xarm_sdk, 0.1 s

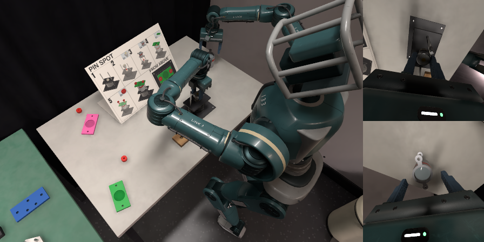R 566 -293 902, 0 0 -100, 83 55 0, 86. L 419 2 918, -1 1 -100, -99 10 1, 34. Base. Camera 1 602 1767, 37 -43 -83, -76 -65 0
right.set_servo_cartesian([566.3, -293.2, 902.4, -179.9, -0.1, 123.7])
right.set_gripper_position(665)
left.set_servo_cartesian([419.4, 1.7, 918.4, 179.6, 0.5, -96.0])
left.set_gripper_position(259)
base.move(0.0, 0.0, 0.0)

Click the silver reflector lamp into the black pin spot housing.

right.set_servo_cartesian([563.8, -295.7, 881.9, -179.8, -0.2, 122.3])
left.set_servo_cartesian([419.8, 1.0, 918.3, 180.0, 0.4, -95.9])
left.set_gripper_position(552)
base.move(-0.3, 0.0, 0.0)
